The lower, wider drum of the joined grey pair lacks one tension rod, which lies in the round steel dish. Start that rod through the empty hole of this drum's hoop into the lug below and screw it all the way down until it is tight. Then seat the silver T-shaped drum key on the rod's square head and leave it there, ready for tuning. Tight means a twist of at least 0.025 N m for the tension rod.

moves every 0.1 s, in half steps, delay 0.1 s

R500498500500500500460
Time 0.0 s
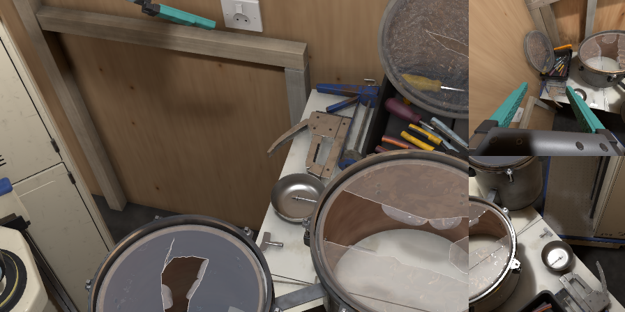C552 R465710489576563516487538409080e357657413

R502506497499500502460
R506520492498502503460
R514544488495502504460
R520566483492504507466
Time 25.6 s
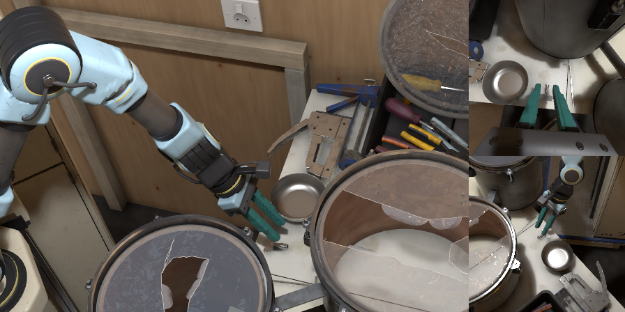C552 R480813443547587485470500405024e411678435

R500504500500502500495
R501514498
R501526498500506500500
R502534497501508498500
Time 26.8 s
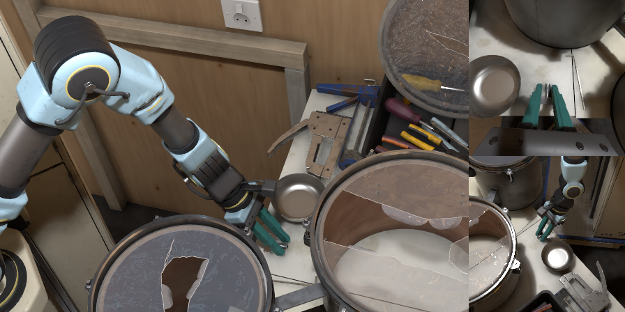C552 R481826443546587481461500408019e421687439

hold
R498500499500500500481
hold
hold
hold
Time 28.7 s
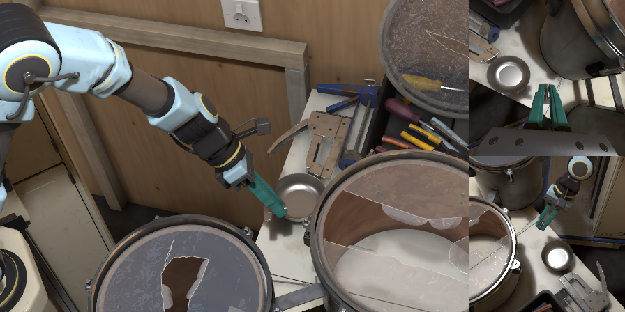C552 R484796446552582476516462409010e404672431

R526444515458450509500
R528448516458450509500
R530450517459450512500
R532452517458452513500
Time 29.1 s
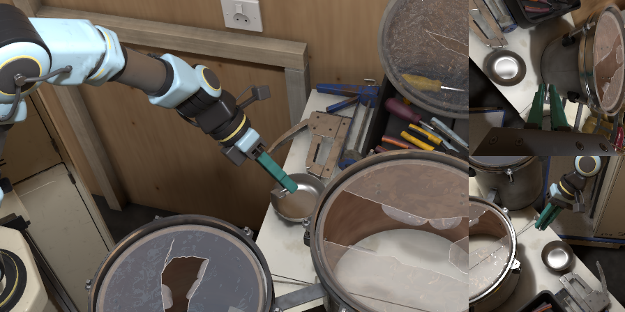C552 R490784450556578471551440438010e403671430

R535454516456452512500
R537456517456452512500
R539460514456454512500
R538464513455456514500
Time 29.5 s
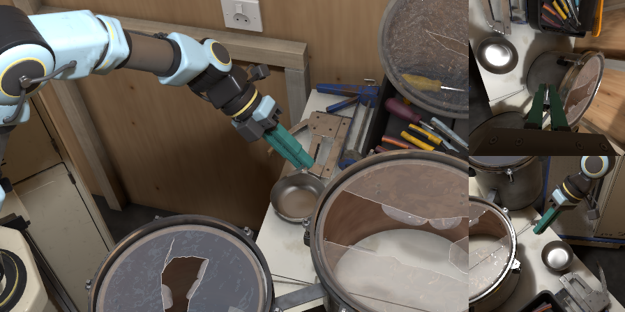C552 R497776453559574468571433476010e404672430

R539468511454456515500
R539470511454456515500
R538474509454458518500
R537476507452458517500
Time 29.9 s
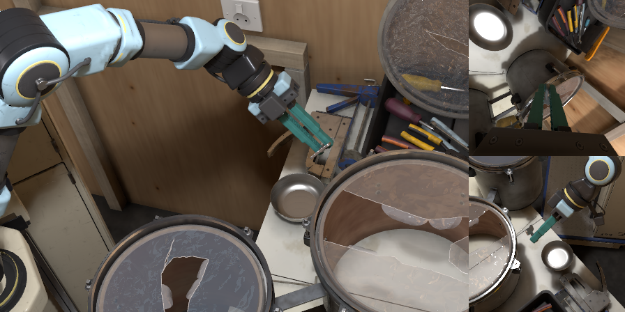C552 R506768456563569463578445530010e409676431

R538482506452458517500
R536486505451458519500
R534490501450460520500
R532494497453464520500
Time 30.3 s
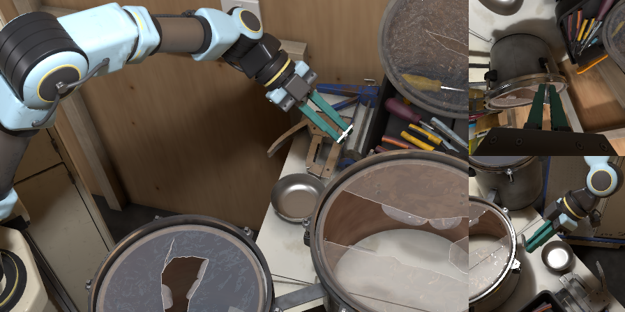C552 R515765458565564459568475569010e415680433

R534504491458468519500
R535510486465472514500e518518509
R526512485477482508500
R517510490489492504500
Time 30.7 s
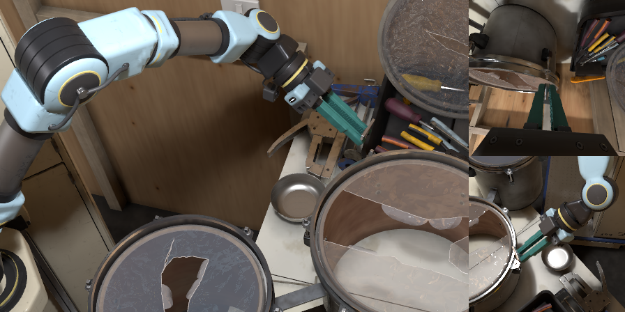C552 R523766456567559456551506586010e419684435

R508508493
R502502497
hold
hold
